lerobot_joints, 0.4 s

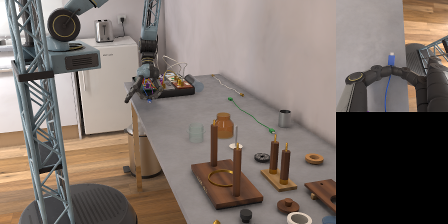R joints 10 49 22 135 -71 45 -86, 413 -49 52, -22 -45 -86, -95 28 10, 0, tips 0 -12 159, 30 104 173, 0 6 162, -30 105 171. Torso joints 576. Base. Camera -250 -1659 599, 41 85 -33, 90 -44 -3
{"j1.pos": 10.3, "j2.pos": 48.9, "j3.pos": 22.1, "j4.pos": 135.4, "j5.pos": -70.6, "j6.pos": 44.5, "j7.pos": -86.5, "grip.pos": 0, "thumb_x.pos": 0.0, "thumb_y.pos": -11.9, "thumb_z.pos": 158.9, "index_x.pos": 30.3, "index_y.pos": 103.7, "index_z.pos": 172.9, "middle_x.pos": 0.0, "middle_y.pos": 6.2, "middle_z.pos": 161.6, "ring_x.pos": -30.3, "ring_y.pos": 104.6, "ring_z.pos": 171.4, "t1.pos": 576.3, "forward.pos": 0.0, "left.pos": 0.0, "turn_left.pos": 0.0}

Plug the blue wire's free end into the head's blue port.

{"j1.pos": 10.6, "j2.pos": 48.2, "j3.pos": 22.5, "j4.pos": 135.5, "j5.pos": -69.7, "j6.pos": 45.0, "j7.pos": -87.4, "grip.pos": 0, "thumb_x.pos": 0.0, "thumb_y.pos": -7.7, "thumb_z.pos": 156.6, "index_x.pos": 30.3, "index_y.pos": 109.6, "index_z.pos": 168.7, "middle_x.pos": 0.0, "middle_y.pos": -1.7, "middle_z.pos": 157.3, "ring_x.pos": -30.3, "ring_y.pos": 97.4, "ring_z.pos": 174.4, "t1.pos": 576.3, "forward.pos": 0.1, "left.pos": 0.0, "turn_left.pos": 0.0}
